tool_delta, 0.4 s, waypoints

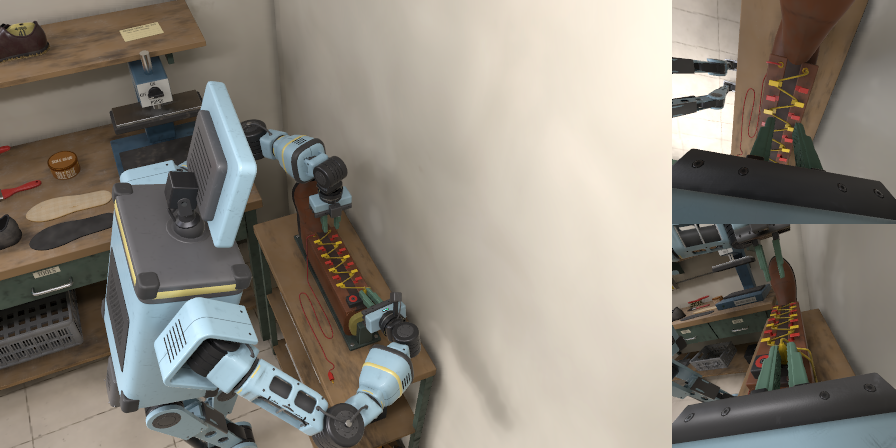R 87 1440 1098, -46 21 86, 88 1 47, 11. L -13 1367 1292, 0 100 0, 93 0 38, 26. Base. Camera 1617, 0 73 69, 100 0 0

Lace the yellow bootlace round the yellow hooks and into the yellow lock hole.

R501499500500500500515 L500500500 B500500500
